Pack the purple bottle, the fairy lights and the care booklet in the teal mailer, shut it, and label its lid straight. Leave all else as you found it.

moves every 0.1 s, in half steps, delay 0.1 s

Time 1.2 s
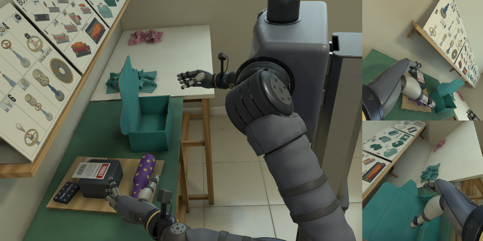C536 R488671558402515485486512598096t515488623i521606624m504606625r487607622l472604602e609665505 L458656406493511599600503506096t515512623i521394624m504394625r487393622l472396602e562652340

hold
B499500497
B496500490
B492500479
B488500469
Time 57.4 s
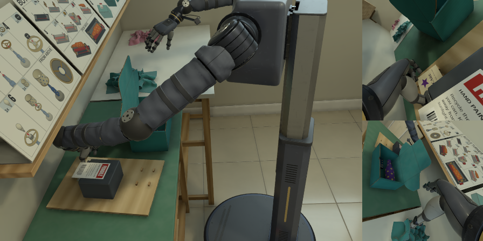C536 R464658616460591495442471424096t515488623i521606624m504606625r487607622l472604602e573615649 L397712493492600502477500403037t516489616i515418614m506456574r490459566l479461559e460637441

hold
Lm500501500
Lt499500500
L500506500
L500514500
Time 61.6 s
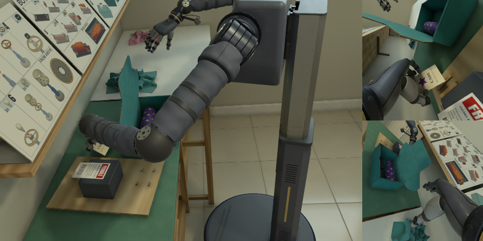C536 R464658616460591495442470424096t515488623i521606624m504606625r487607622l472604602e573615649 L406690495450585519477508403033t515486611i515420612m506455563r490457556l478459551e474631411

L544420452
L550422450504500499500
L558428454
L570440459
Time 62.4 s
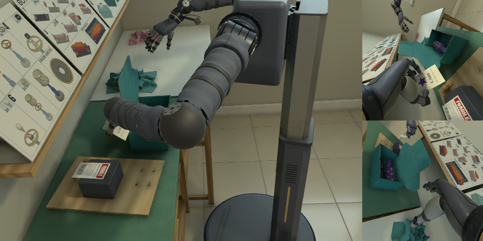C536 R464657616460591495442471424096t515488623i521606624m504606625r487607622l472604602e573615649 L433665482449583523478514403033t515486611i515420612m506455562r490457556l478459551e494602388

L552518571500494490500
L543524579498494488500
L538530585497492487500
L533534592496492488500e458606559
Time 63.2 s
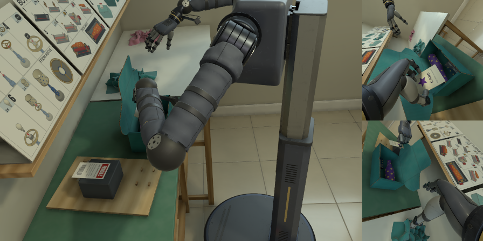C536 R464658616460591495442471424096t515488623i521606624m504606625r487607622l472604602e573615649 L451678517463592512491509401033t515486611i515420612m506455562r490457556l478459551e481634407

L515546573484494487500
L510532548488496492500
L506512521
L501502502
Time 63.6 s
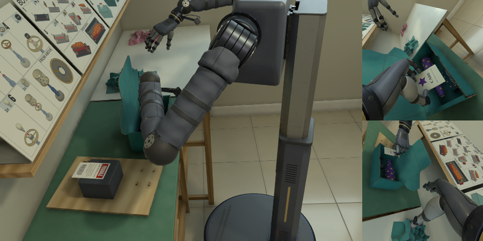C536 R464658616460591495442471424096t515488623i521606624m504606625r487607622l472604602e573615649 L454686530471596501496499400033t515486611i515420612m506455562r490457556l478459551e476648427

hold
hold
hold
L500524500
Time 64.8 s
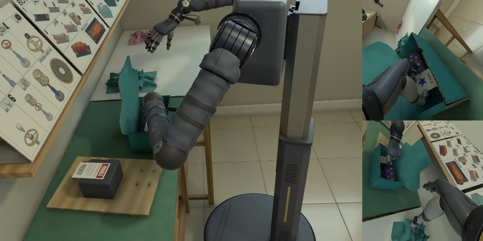C536 R464658616460591495442471424096t515488623i521606624m504606625r487607622l472604602e573615649 L454707530471596501495500400033t514486611i515420612m506455562r490457556l478459551e481654428

L500516500t501490498i502510498
Lt500497499i500503499
L500502500t500501501i500499501
Lt500502503i500498504
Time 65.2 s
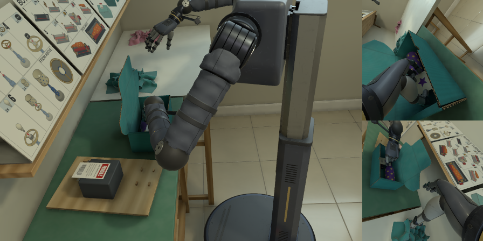C536 R464658616460591495442471424096t515488623i521606624m504606625r487607622l472604602e573615649 L454710530471596501495500400033t514486611i515420612m506455562r490457556l478459551e482655428

Lt500504506i500496506
Lt500505508i500496508m500501504r500501502l500500501
Li499495506m500501506r500502506l501502505
Lt501502503i500497503m500500506l500501504
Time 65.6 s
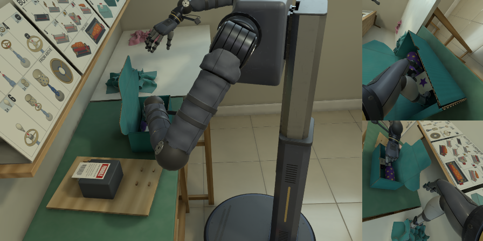C536 R464658616460591495442471424096t515488623i521606624m504606625r487607622l472604602e573615649 L454710530471596501495500400041t514492619i515415620m506456565r490458557l478459552e482655428

Lm500500506l500501502
L500494500t500502500m500500505r500500502l501501503
L500484500t500502500m500501504r500500502l501501504
L499466498r500500502
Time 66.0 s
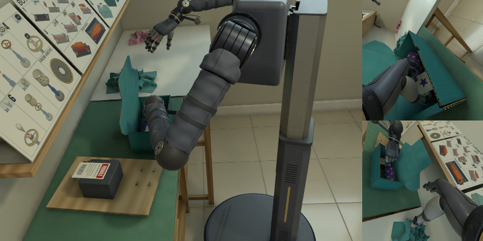C536 R464658616460591495442471424096t515488623i521606624m504606625r487607622l472604602e573615649 L454709530471596501495500400044t515493621i515413622m506456572r490459563l478461557e482655428

L499448498m500500501r500500502
L500426500r500500502
L501414502
L500408500
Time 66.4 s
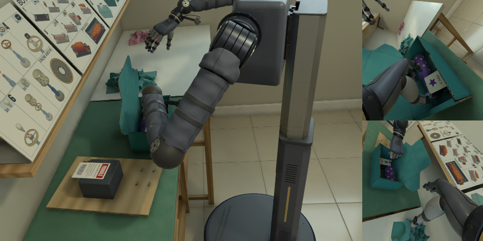C536 R464658616460591495442471424096t515488623i521606624m504606625r487607622l472604602e573615649 L454697530470596501495500400044t515494621i515413622m506457574r490459565l478461559e480652427

L500414500
L500446500
L500482500
hold
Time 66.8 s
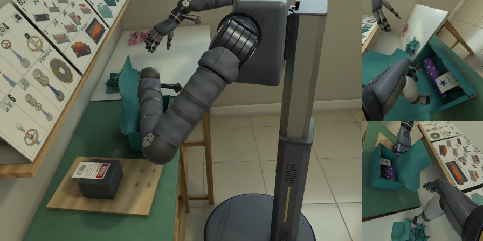C536 R464658616460591495442471424096t515488623i521606624m504606625r487607622l472604602e573615649 L454682530470596501495500400044t515494621i515413622m506457574r490459566l478461559e475647428

hold
Li500499500
Lt500504502i499494502
Lt501510503i500490503
Lt501515502i500486502
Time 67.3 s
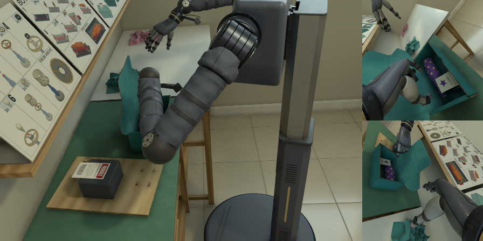C536 R464658616460591495442471424096t515488623i521606624m504606625r487607622l472604602e573615649 L454682530471596501495500400049t515497622i515408623m506457574r490459566l478461559e475647428

Lt501513500i501489500
Lt500508499
Lt499503500
hold
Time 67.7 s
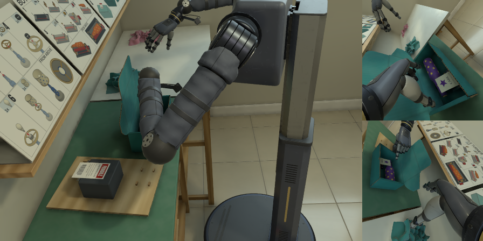C536 R464658616460591495442471424096t515488623i521606624m504606625r487607622l472604602e573615649 L454682530471596501495500400070t516512623i515396624m506457574r490459566l478461559e475647428

Li500498499
hold
hold
hold
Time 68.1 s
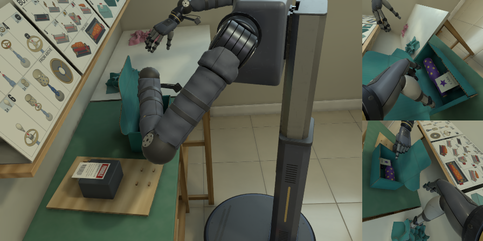C536 R464658616460591495442471424096t515488623i521606624m504606625r487607622l472604602e573615649 L454682530471596501495500400069t515512623i516398625m506457574r490459566l478461559e475647428

hold
Ri499500500m500490500r500497501
Ri497500500m500466493r500476499l501488505
Ri495500500m501446471r501442481l505457504
Ri495500500m502453457r502441455l507438480
Rm501475463r503465451l505452456
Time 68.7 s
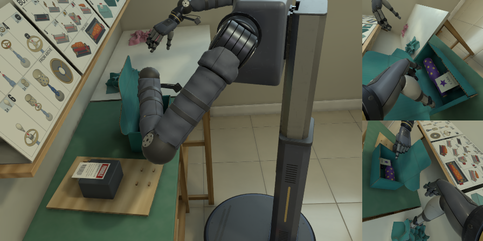C536 R464658616460591495442471424084t515488623i518605624m505568615r487575619l474586609e573615649 L454682530471596501495500400069t515512623i516399625m506457574r490459566l478461559e475647428

Rl502481460
Rm501498493l501499477
Rm501500495l501500495
Rr500500496l500500496
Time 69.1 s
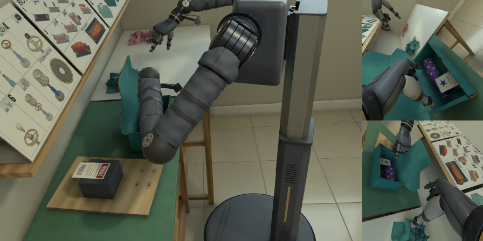C536 R464658616460591495442470424071t515488623i515605624m506543578r490540570l478539564e573615649 L454682530471596501495500400069t515512623i516399625m506457574r490459566l478461559e475647428

Rm500500498r500500498l500500498
Rr500500498
Rr500500499
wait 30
R490502490502488499500t500508502i500486502 L497492490502502499500t500487501i500508500
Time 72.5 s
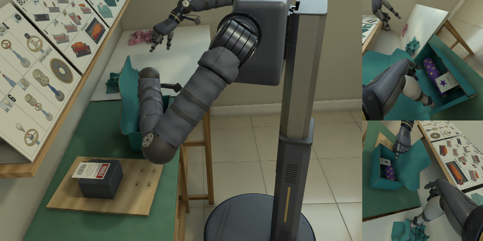C536 R464658616460591495442471424072t515488623i515605624m506544575r490540567l479538560e573615649 L454682530471596501495500400069t515512623i516399625m506457574r490459566l478461559e475647428

R478504482502476499500t500512502i500483502 L495484478503506497500t500484501i500511500
R471504477502470499500t500511501i500485501 L491480469503510497500t500486501i500511500
R473502476502468499500t500510500i500489500 L490478465506514498500t500488500i500511500
R476502476504468499500t500509500i500489500 L490474462506514498500t500487500i500512500
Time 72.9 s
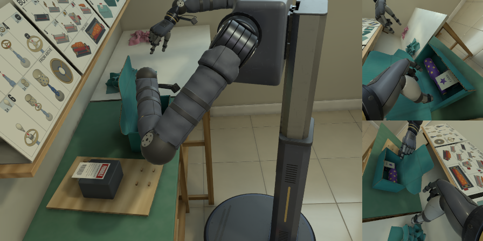C536 R460658613462592490453472416052t515499625i515589626m506544575r490540567l479538560e566620648 L453680526472596504491501400049t515497624i516409625m506457574r490459566l478461559e474644423

R476502476504470499500t500510500i500489500 L490472459505514496500t500488500i500511500
R474504477503470497500t500510500i500496500 L490470459505516496500t500499500i500501500
R474504477502470499500t500509500i500496500 L489470460505516496500t500493499i500507499m500500499r500500499l501500499
R472504478502470499500t500509500 L486470460505516496500t500498500i500505500m500500501r500500501l501500500
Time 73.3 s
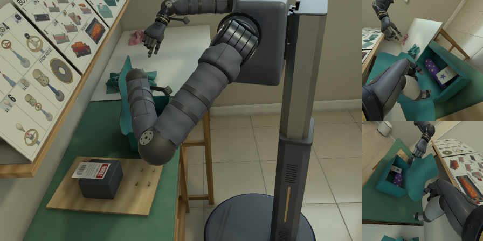C536 R455659608465592484474474407034t515511625i515577626m506544575r490540567l479538560e553625645 L451674518474596511480506402031t515485625i516421626m506457574r490459566l478461559e475635413

R472504478504470499500t500506499i501488498m500500499r500501498l500501499 L484470461506514495500t500497500m500500501r500500501
R474504477504470499500t500500499i500499500r500501499 L484470461507514497500t500496500i500504500m499500500r500500501
R474502477503472497500t500501500 L482472461506516498500t501488498i501512498m500500497r500500497l500499498
R474502477502472499500m500500501 L477474462505516496500t500499500i500499500m500499500r500501500l500500501
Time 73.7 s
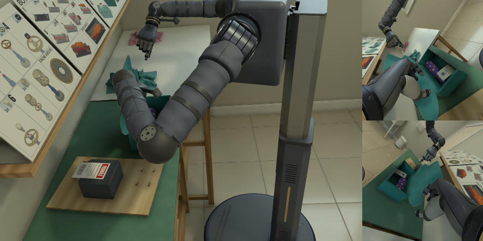C536 R449660603470593479495476403023t515519624i516570625m506543574r490540566l479539559e539627641 L448667510478596518470511405024t515481624i516427625m506457574r490460566l479461559e477627406

R472504478503470500500 L476476463505516496500m500500501r500500501l500500501
R472506478504470499500 L470478465505514496500t499506501i499493501
R474504477503470497500 L465484469505514496500
R474504477503470497500 L463492476506514498500
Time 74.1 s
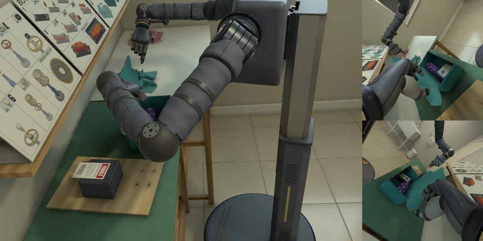C536 R444661598476594474516478404024t515519625i515574626m506543575r490541566l479539559e525626634 L443662502483596524459515410023t515480624i516426625m506456574r490460566l479461560e479623403

R474504477504470499500 L462500484506514498500
R474504477504470499500 L464506490503512497500
R475502479502472499500 L471508495503510497500
R484500487502484499500 L483506498
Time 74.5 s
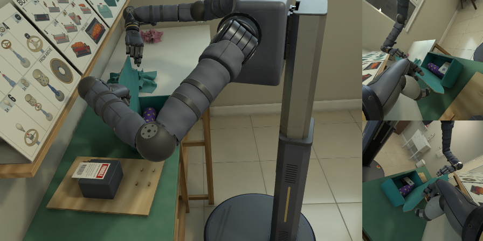C536 R439662593483595472537480409024t515519625i515574626m506543575r490541566l479539559e511623625 L435661499487595529451520415024t515481624i515426626m506456574r490460566l479461560e476625406

R493500495
hold
hold
hold
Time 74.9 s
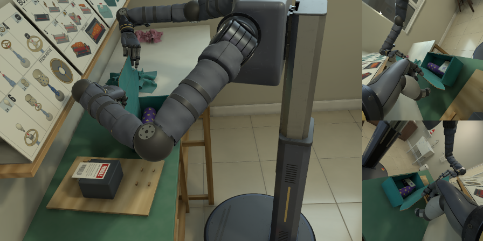C536 R436662591486595471543480412024t515519625i515574626m506543575r490541566l479539559e506621620 L433662498489595530449521416024t515481625i515426626m506456574r490460566l479461560e475626407

hold
R499500498500498500500 L497500497
R502500499
hold
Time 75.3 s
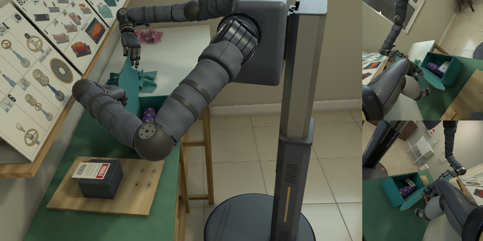C536 R436662591486595471544480412024t515519625i515574626m506543575r490541566l479539559e506621620 L433662498489595530449520416024t515481625i515426626m506456574r490460566l479461560e475626407

hold
hold
hold
R499520496499500496500 L499520506501500494500
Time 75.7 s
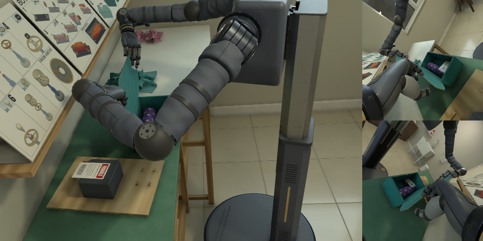C536 R437662591486595471544480413024t515519625i515574626m506543575r490541566l479539559e506621620 L433662498488595530449520416024t515481625i515426626m506456574r490460566l479461560e475626407

R497538490495500491500 L499540511502500490500
R497544487494504489500 L498546514504498489500e497520515
R497538487494508489500 L497538512505492491500e501514507
R501522492494518492500 L501520507508482494500
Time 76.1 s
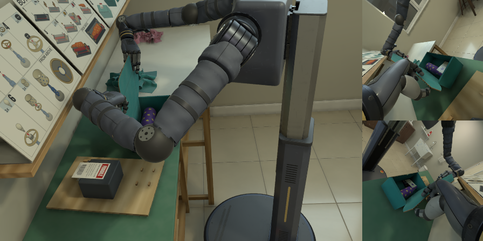C536 R436669589491594468541474412024t515519625i515574626m506543575r490541566l479539559e503622616 L433670500494595532452525416024t515481625i515426626m506456574r490460566l479461560e475629410

R505506496493528498500 L508506504507472497500
R514498502494534502500 L513498500507466499500
R518496501491536502500 L518496501507464502500
R520498499491536502500 L518498501508464501500
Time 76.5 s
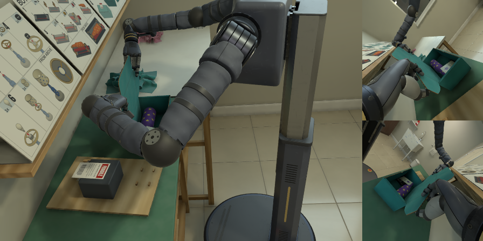C536 R438671588486593466522470407024t515519625i515574626m506543575r490541566l479539559e510628621 L434671501489593535471531410025t515481625i515426626m506456574r490460566l479461560e479629405

R519498498493536501500 L518498501507464499500
R517498496492538499500 L518498501507464499500t501499500
R519498495490538500500 L518498503508464501500t502499500
R519498495491534502500 L518500506508464501500
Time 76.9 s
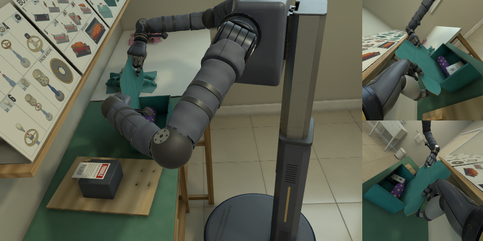C536 R441671587477591466496464407025t514519625i515574626m506543575r490541566l479539559e525634630 L437671502480591536496536407025t513481624i516425626m506456574r490460566l479461560e486624398

R518498493491532502500t502501499i499500499 L518498506507466499500t503499500
R514498492493532501500 L518498506507470499500
R512498493493530501500 L515498509507472499500i498501500e527526496
R512498493494528502500t503501500 L513498510508472501500t503499500e542556502
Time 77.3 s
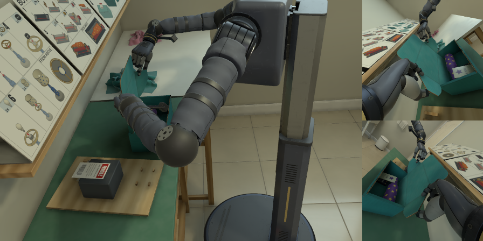C536 R444670586469589468475460412025t514518624i515574625m506543575r490541566l479539559e538637635 L441670503472589535517540410025t514482624i515425626m506456574r490460566l479461560e490620394

R516500487494528502500t502503500i500498500m500500499 L516498513507470502500t503498500i499501499
R521498481494528505500t502508499i501492499m500500497r500500498l500500499 L518498516505470503500t502495500i500506500
R523500474498516504500t502516498i502486498r500500497l500500497 L521498519500480503500t501494500
R523502468506500501500t502520496i502483496m500500497l501500497 L523502525494496502500i500505500
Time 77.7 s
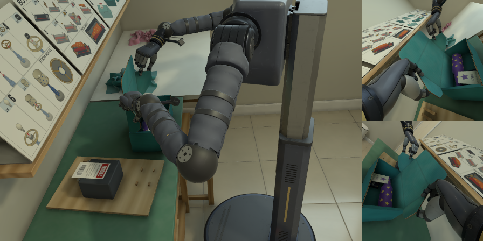C536 R447670583460587471459455420020t514521624i516569624m506543573r490541565l479539558e548637638 L444670506464587533533545417023t515481625i515429626m506457574r490460566l479461560e500634396

R518504465512488498500t502515497i501489497m500500497r500500497 L518504532487512500500t500494500i500507500
R514502466517480499500t502506499i500498500m500500497r500500497l501501498 L513506533482520499500t501494500i501506500
R509504470522474498500m500500497l500500498 L510504528479524499500t502494500i501506500
R507504474522472498500t502503500i500500501m500500497r500500497l500500498 L510504525479528499500t502497500i500507500
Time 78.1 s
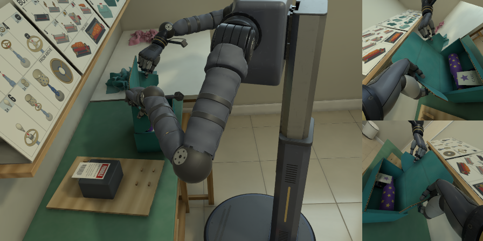C536 R451671576463590477467464413002t514533622i517558622m507544569r490540561l479540555e548635639 L448671512466590526525536410016t513478625i515436626m506457574r490460566l479461560e497640401

R504502479522472498500t502506499i500497499m500500497l500500498 L506502521477530500500i500506500
R502502486517476499500t502508498i500494498m500500497r500501497l500501498 L504502515483524501500i501507500
Rt502510497i501494498m500500497l500501498 L502502509490512500500i501507500
R500500500503496500500t502509497i501495498m500501498 Li501507499
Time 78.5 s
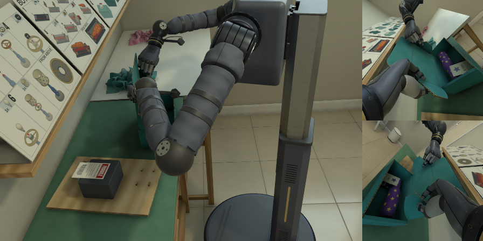C536 R452671573468593483484477404000t515536622i517554621m507544565r491541558l479540552e540634638 L449671515469593520508524403010t514476625i516444626m506457574r490460566l479461560e486637405

Rt501508497r499501499l500501499 L503500500t502491498i501506497r500499500l500500499
Rt501511497i501492498m500501499 Lt502484496i502511495m500500497r500500498l500500497
Rt501511497r499501499 Lt503477493i503515492r500500497
R500500500t501512496i501491497r500501499 L500500500t503482494m500500497r500500497l501500497
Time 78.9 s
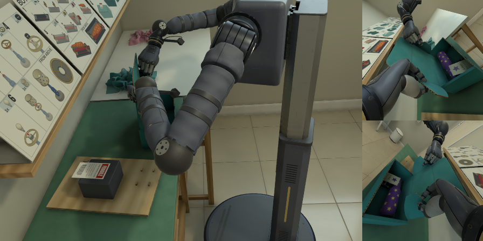C536 R452671573468593483484477404000t516538622i517553622m507545563r490542557l478542551e539633637 L450671515469593519508523403000t513469624i517451624m506456572r490460564l479461558e486637406

Rt501513496i501490496 Lt504488497i502510496m500500497r500500497
Lt505491498i502508497m500500497r500500497l501499498
Rt501513496i502489496 Lt505490498m500500497r500500497l500499498
L500500500t504495499i499503499m500500497r500500497l500500498
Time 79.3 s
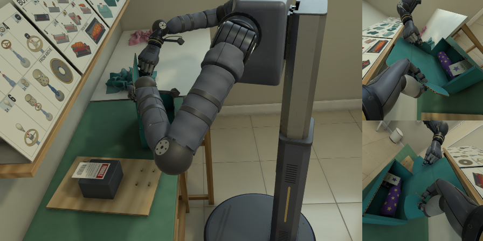C536 R452671573468593483484477404000t516538622i517553622m507545563r490543556l478542551e540633637 L449671515469593519507523403000t513467623i519453623m506456569r490460561l479460555e485637406

R500500497503498500500t501513495 L501500502498502501500m500500497r500499497l500500498
R499502496503496500500t501514495i502488495 L501500504t504495499m500500497l500499498
R501502494 L501502504497502500500t505493499i501505498m500500497l500499498
R500502497507492502500 L500502503493506501500t505490497i501506497m500499498r500499499
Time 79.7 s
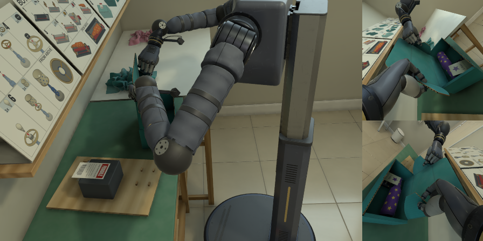C536 R452671573468593484486479403000t516538623i517553623m507545563r490543556l478542551e539633637 L450671516469593519506522403000t513469624i517453624m506456565r490459557l479459552e485637406

R502504499515486506500 L500502500487514506500t505488497i501507497l500499499
R500504500518488506500 L499504498483512508500t505486496i501509496r499499499
R500504500513492507500 L500504497486506508500t505485495i502511494r499498499
R501504502508496507500 L500504497491502508500t506484495i503513493
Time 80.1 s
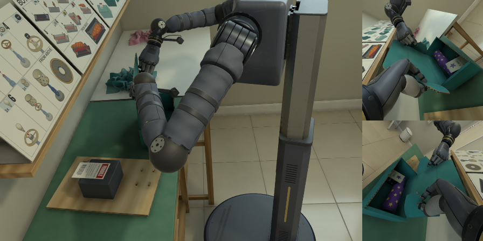C536 R452671573465593491493488401000t516538623i517553623m507545563r490543556l478542551e537632637 L450671515466593513499513401000t513467623i517453624m506455563r490458556l478458551e482637408

Lt506485495
R497502500 L500502500497500500500t506484495i501515493
Lt508484495i503514494
Lt507486496m500499499
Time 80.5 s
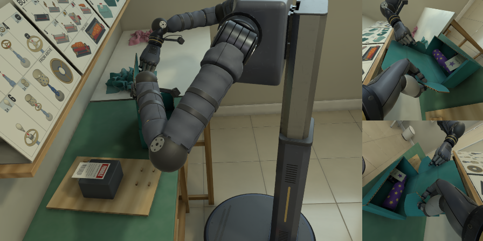C536 R452671573463593493494490401000t517538623i517553623m507545563r490543556l478542551e538632638 L450672515464593511498511401000t512466623i518453624m506455563r490457555l478458551e482637409

Lt506491498i501508497
R501502504500498500500 Lt503496499i501504498m501500500
R505502509500492500500 Lt500500499i501500500m500501501
R507502515498490501500t499515495i502487495 Lt500501500i500498500
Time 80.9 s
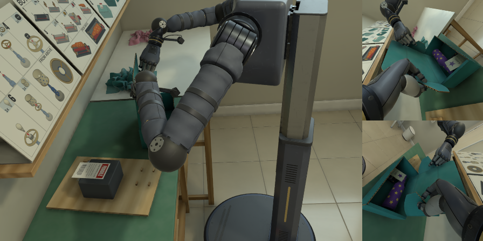C536 R453671574463593492496490401000t516538623i517552623m507545563r490543556l478542551e538631638 L450671515464593511497511401000t512467623i518452624m507455563r490457555l478458551e482637409

R505500516498490501500 Lt501502500i500497500
R504500517500492500500 Lt501503500i499496500
R503502516501492502500t501517494 Lt502510500i498484500m500500502r500501502l500501501
R502502512 L500500497505494496500t504518500i498477501m500500504r500501505l500500503
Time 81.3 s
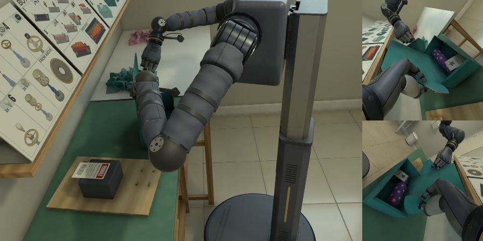C536 R454671577464593489502489401000t515538623i517552623m507545563r490543556l478542551e539631638 L450672515464593510498510401003t511470623i517449624m506456563r490457555l478458551e482637409

R501502504501498502500 L502498490512488496500t504518500m500503505r500502510l500501504
Ri502487494 L503498488516484495500t504514500i499490501m500501507r500501509l501502506
L504498486519484495500t501502501m500500506r500500504
L506498488519484495500t500496501m500499505r500500502
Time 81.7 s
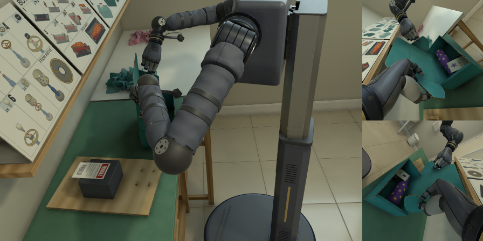C536 R454671579463592489504490401000t515539623i517552623m507545563r490543556l478542551e540631639 L450671513466593516507519402033t516490624i515427625m506457571r490460565l478460557e485636406

L503498488516484495500t499494501i500499500l500500502
L503498488518484493500t500495500
L503498488519484495500t500497500
L506498488517484496500
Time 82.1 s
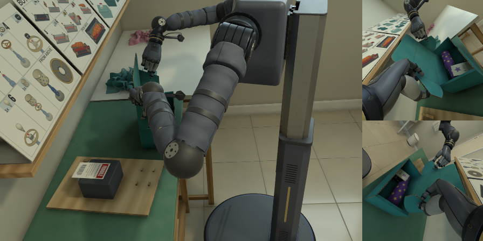C536 R454671578463592489504490401000t515539623i517552623m507545563r490543556l478542551e540631639 L451671511467591524519531407028t515484624i515426625m506457574r490460566l478461559e492635401

L506498488516484495500
L502500490512488496500t501500500
Lt501499500
L500500500t501496500i500503500r500500499
